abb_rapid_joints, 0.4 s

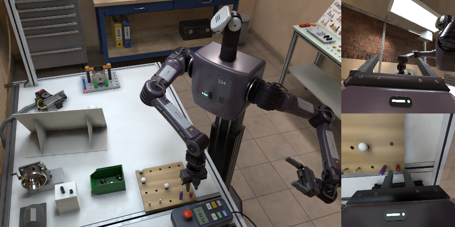R joints 91 -8 -112 79 -69 5 123, 409 105 88, 0 0 -100, -82 57 0, 29. L joints 121 140 -131 97 -43 101 -148, 250 445 319, 45 -69 57, -84 -55 0, 110. Torso joints 854. Base. Camera 1182 535 1282, -61 -45 -65, -61 79 3
T_ROB_R: MoveAbsJ [91.1,-8.4,-111.6,79.4,-68.7,4.9,123.1], vmax, fine, tool0;
T_ROB_R: g_MoveTo 28.8;
T_ROB_L: MoveAbsJ [120.6,140.5,-131.5,96.7,-42.7,100.7,-147.6], vmax, fine, tool0;
T_ROB_L: g_MoveTo 110.0;
Set_torso [854.2];
Set_base [0.0,0.0,0.0];

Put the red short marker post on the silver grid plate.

T_ROB_R: MoveAbsJ [88.1,-9.4,-113.6,76.6,-66.9,3.5,122.2], vmax, fine, tool0;
